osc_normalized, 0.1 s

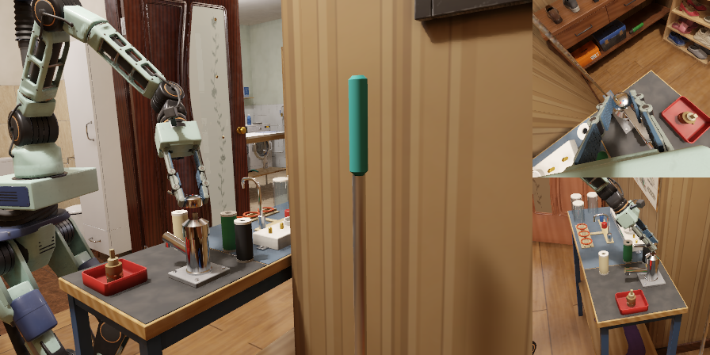R 623 -186 185, 42 -50 -75, -76 -65 1, 38. Camera 1028 -974 365, -28 94 -17, 96 28 -5

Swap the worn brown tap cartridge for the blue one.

[0.000, 0.000, 0.000, 0.000, 0.000, 0.000, 0.59]
